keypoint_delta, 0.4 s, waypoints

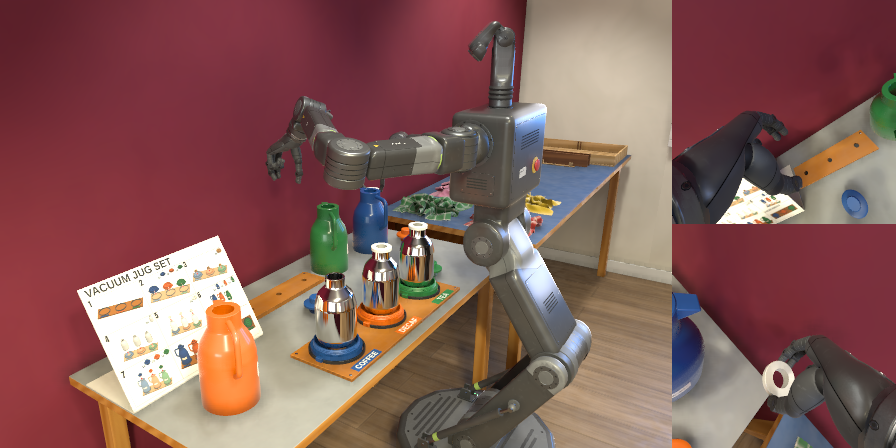R 133 625 2234, 0 100 0, -94 0 33, 52, tips 15 12 124, 24 79 125, 6 79 125, -10 42 57, -22 42 52. L -150 409 1603, 0 100 1, 81 0 -59, 67, tips 15 -6 124, 24 -88 125, 6 -88 125, -10 -41 66, -22 -39 60. Base. Camera 811, -1 33 94, 100 2 0

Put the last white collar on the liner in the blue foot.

R500408499486500507513500494t501508499i500495500m500497499r500500500l500500500 L500500500497500502504500497t500500500i500500500r500500499l500500500 B500500500
